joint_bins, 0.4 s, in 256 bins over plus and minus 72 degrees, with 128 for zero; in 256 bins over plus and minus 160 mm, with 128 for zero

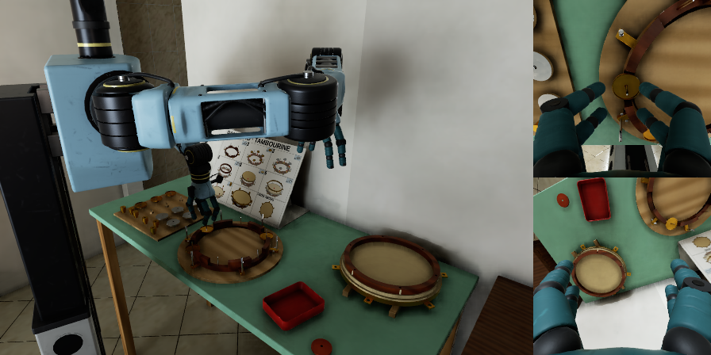R joints 92 31 -83 85 -89 98 144, 522 -126 363, 0 0 -100, 0 100 0, 112, tips 19 -66 131, 19 66 131, -19 66 131, -19 -66 131. L joints 52 61 -98 122 -130 66 1, 308 213 74, 1 -1 -100, 35 -94 1, 39, tips 19 28 131, 19 -28 131, -19 -28 131, -19 27 131. Torso joints 862. Base. Camera 8 -817 651, 43 82 -38, 89 -46 0

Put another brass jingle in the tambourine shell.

128 128 128 128 128 128 128 255 128 128 128 128 128 128 128 128 128 128 128 128 124 162 126 140 127 113 110 90 128 128 128 128 128 128 128 128 128 128 128 128 128 128 128 128
